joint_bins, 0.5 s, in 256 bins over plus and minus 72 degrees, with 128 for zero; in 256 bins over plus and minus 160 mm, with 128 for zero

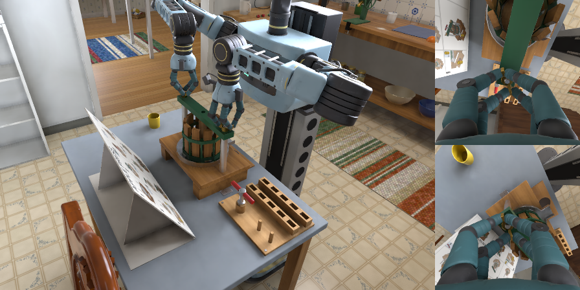R joints 123 47 -102 128 -65 86 114, 339 -122 250, 0 0 -100, -81 59 0, 0, tips 18 -14 130, 19 2 129, -19 15 130, -19 -1 129. L joints 111 48 -90 128 -69 94 -86, 338 128 249, 0 0 -100, -97 -24 0, 0, tips 19 2 128, 19 -14 130, -19 -3 129, -19 13 130. Torso joints 629. Base. Camera 807 749 734, -47 -66 -59, -83 56 4

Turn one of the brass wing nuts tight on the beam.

128 128 128 128 128 128 128 39 128 102 138 128 163 146 128 163 146 128 93 146 128 128 128 128 128 128 128 46 129 155 138 128 90 146 128 93 146 128 167 148 128 128 128 128
